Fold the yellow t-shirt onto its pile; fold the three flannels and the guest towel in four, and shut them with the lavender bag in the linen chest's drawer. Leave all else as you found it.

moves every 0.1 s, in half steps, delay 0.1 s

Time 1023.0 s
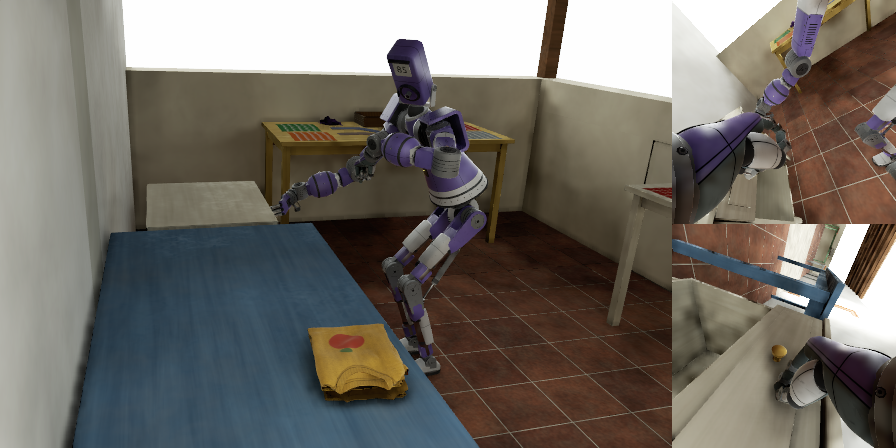C519 R433714891408530475526501403000t514542624i521551626m504550624r488549620e536668938 L539658829500600499543499410000t533422594i529390621m506460564r490462559e601616757

R479500498499502497500
R478500500
R497502501500500500500m500500501
R499502502
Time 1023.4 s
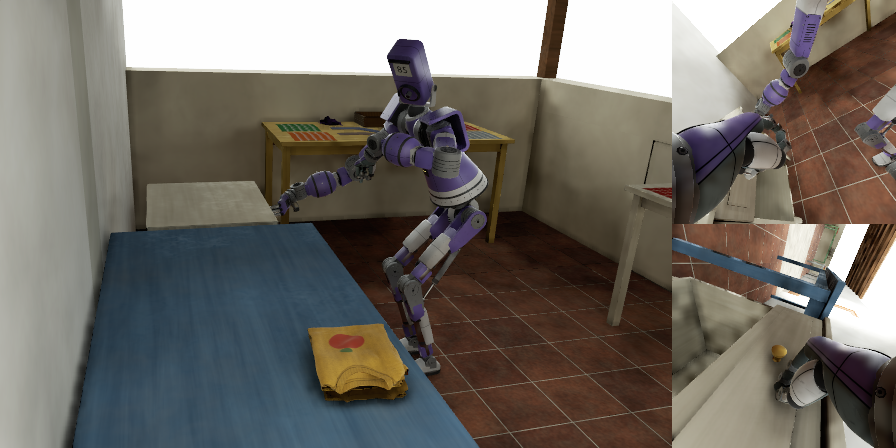C519 R433714891408530475526500404000t514542624i521551626m504548623r488548619e535668937 L539658829500600499543499410000t533422594i529390621m506460564r490462559e601616757

hold
hold
hold
hold
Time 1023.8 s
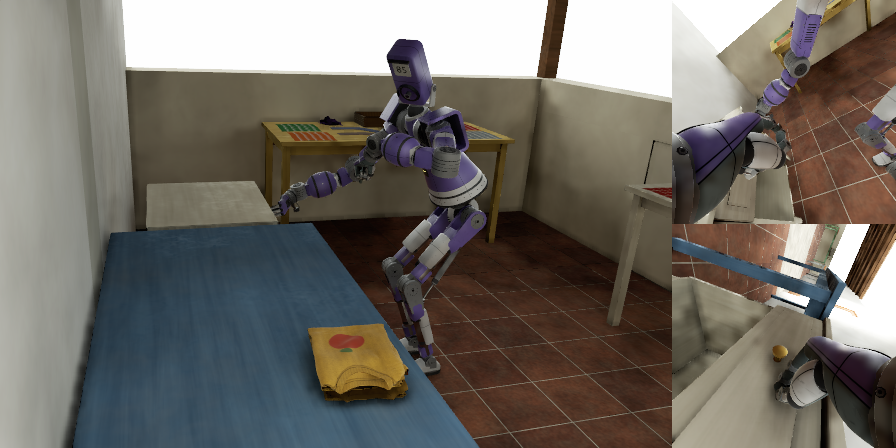C519 R433714891408530475526501403000t514542624i521551626m504549625r488548620e536668938 L539658829500600499543499410000t533422594i529390621m506460564r490462559e601616757

Rt501504499i499496499
R504498501
R514498504
R526500508t501503499i500497499
R534498510i500498499
